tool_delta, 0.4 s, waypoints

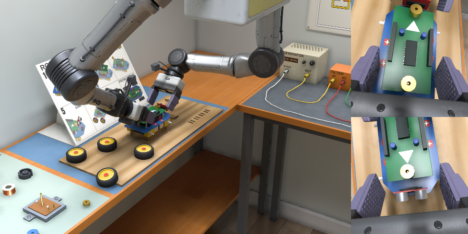R -58 729 1594, -41 70 -58, -82 0 57, 77. L -121 731 1503, 47 58 67, 82 0 -57, 76. Base. Camera 1672, 0 44 90, 100 1 0

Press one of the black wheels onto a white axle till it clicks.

R502499494500500500503 L502501495500500500506 B500500500
